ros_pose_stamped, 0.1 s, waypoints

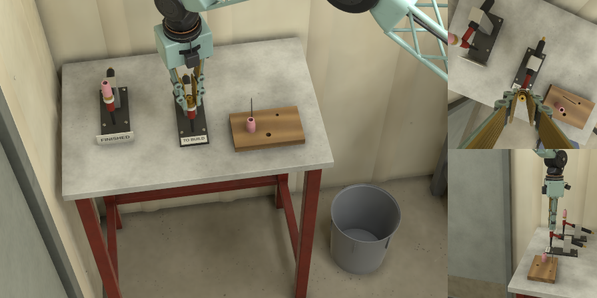R 666 767 162, 0 0 -100, 27 -96 0, 22. Camera -609 799 1593, 61 -5 -79, -13 -99 -3
pose: {position: {x: 0.6661, y: 0.7665, z: 0.1625}, orientation: {x: 0.991, y: 0.135, z: 0.000, w: 0.000}}
gripper: {position: 0.0224}

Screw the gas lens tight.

pose: {position: {x: 0.6665, y: 0.7664, z: 0.1626}, orientation: {x: 0.999, y: 0.036, z: 0.000, w: 0.000}}
gripper: {position: 0.0166}
